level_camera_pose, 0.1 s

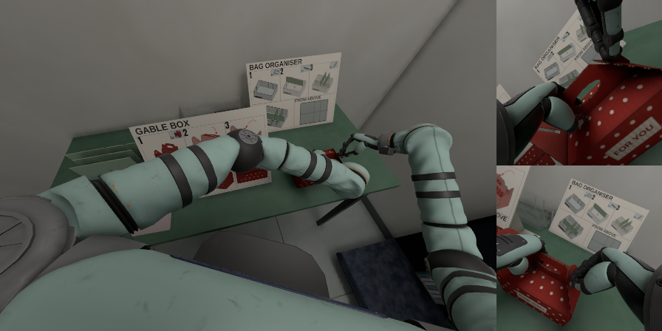R 323 471 346, -41 91 -9, -21 0 98, 0, tips 12 34 104, 18 42 105, 3 41 104. L 227 519 336, -7 96 27, 23 28 -93, 1, tips 12 -36 101, 17 -50 104, 3 -50 104. Base. Camera 610, -1 84 54, 100 2 0
R581618336459591491479500598000t500500500i500500500m500500500 L557630334493596527523528407001t500500500i500500500m500500500 B500500500

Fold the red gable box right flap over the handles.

R581618337t501503499i499497499 L556630334494596526523526406004t500504501
